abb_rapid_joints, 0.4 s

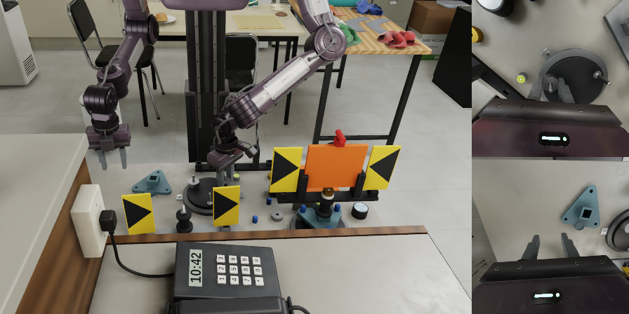R joints -25 -5 9 107 4 -82 -19, 311 -269 112, 0 0 -100, -10 100 0, 44. L joints 31 22 -82 78 -54 -47 -7, 308 49 39, 0 0 -100, 72 -69 0, 30. Torso joints 931. Base. Camera 1193 -2 764, -81 7 -58, 7 100 3
T_ROB_R: MoveAbsJ [-24.8,-4.9,9.0,107.1,3.6,-82.0,-19.3], vmax, fine, tool0;
T_ROB_R: g_MoveTo 43.7;
T_ROB_L: MoveAbsJ [30.8,21.9,-82.0,78.5,-54.2,-47.0,-7.1], vmax, fine, tool0;
T_ROB_L: g_MoveTo 29.5;
Set_torso [931.1];
Set_base [0.0,0.0,0.0];

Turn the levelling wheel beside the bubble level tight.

T_ROB_R: MoveAbsJ [-24.7,-4.9,9.1,107.1,3.6,-82.0,-19.3], vmax, fine, tool0;
T_ROB_L: MoveAbsJ [42.0,20.0,-98.0,78.4,-53.0,-37.9,-45.3], vmax, fine, tool0;
T_ROB_L: g_MoveTo 0.0;
Set_base [-0.1,0.1,0.0];
